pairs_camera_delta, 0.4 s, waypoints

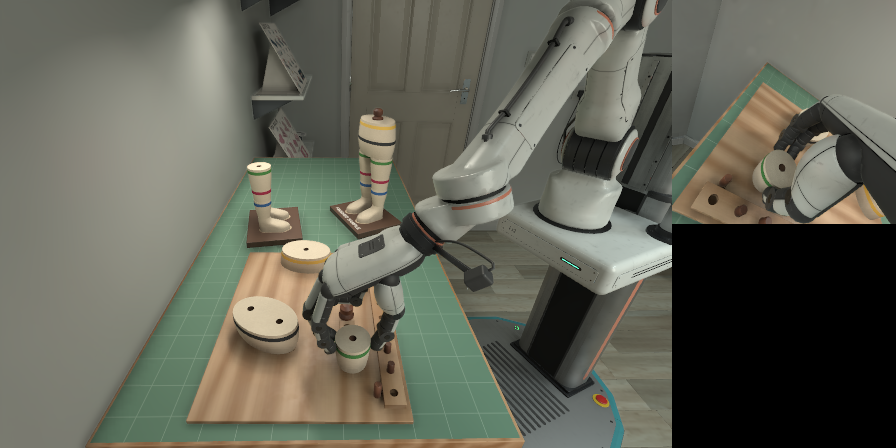R 26 182 543, -5 87 49, -100 -6 0, 51, tips 21 28 177, 34 101 178, 9 100 178, -14 57 93, -30 56 84. Base. Camera 492, 1 -87 -50

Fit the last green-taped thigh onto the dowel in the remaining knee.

position x=-20 y=-72 z=+8 rotation rx=-0.1 ry=+0.0 rz=+0.0 grip=-17 thumb thumb_x=+1 thumb_y=+20 thumb_z=-4 index index_x=-1 index_y=-11 index_z=-2 middle middle_x=-1 middle_y=-10 middle_z=-3 ring ring_x=+0 ring_y=+0 ring_z=-7 little little_x=+1 little_y=+1 little_z=-6 | base forward=+0 left=+0 turn_left=+0.0
